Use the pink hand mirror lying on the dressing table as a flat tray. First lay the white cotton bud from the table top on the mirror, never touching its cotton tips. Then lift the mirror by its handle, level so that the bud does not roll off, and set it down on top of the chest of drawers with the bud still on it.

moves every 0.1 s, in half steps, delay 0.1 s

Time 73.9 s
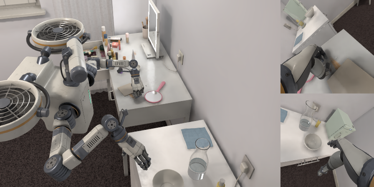C541 R493749425500600500592500460096t515488623i521606624m504606625r487607622l472604602e418728399 L487814597499600500478500598006t517468606i518438607m506456574r490460566l478461560e421760620

L500510500501500498500
L500510500
L498510499e501496503
L500510500
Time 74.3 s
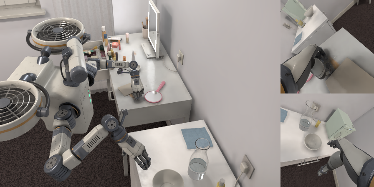C541 R493749425500600500592500460096t515488623i521606624m504606625r487607622l472604602e418728399 L487816597500600500478500598006t517468606i518438607m506456574r490460566l478461560e421760619

L500510500
L500500500
Li500499502
hold
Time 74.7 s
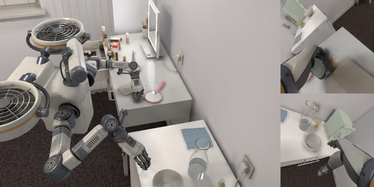C541 R493749425500600500592500460096t515488623i521606624m504606625r487607622l472604602e418728399 L487816597500600500478500598006t517468606i518438607m506456574r490460566l478461560e421760620

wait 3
Lt500496500i500504500
Lt500495500i500505500
hold
Li500505500
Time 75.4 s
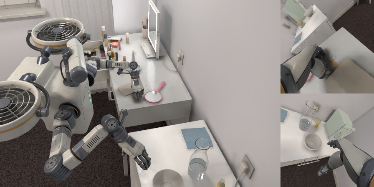C541 R493749425500600500592500460096t515488623i521606624m504606625r487607622l472604602e418728399 L487816597500600500478500598001t517465606i518442608m506456574r490460566l478461560e421760620

Li500505500
Lt500499500i501505500
Lt500503500i500502500
Lt500499499i500502499m500500499r500500499l501500499
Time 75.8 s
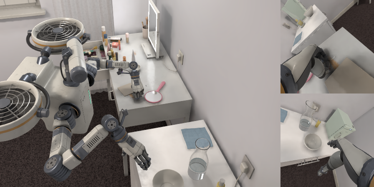C541 R493749425500600500592500460096t515488623i521606624m504606625r487607622l472604602e418728399 L487816597500600500478500598000t517463606i519447608m506457574r490460566l478461560e421760620

Lt500497498i500503498m500500497r500500497l501500497
hold
Lm500500497r500500497l501500497
Lm500500497r500500497l501500497
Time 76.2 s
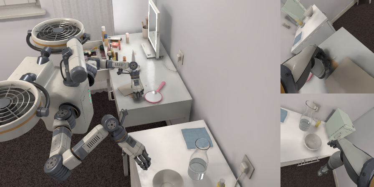C541 R493749425500600500592500460096t515488623i521606624m504606625r487607622l472604602e418728399 L487816597500600500478500598000t517462605i519448606m506456571r490460564l479461557e421760620

Lm500500497
L500498500i500502500m500500497r500500497l500500498
L500490500m500500497r500500497l500499498
L500478500t501497499m500500497
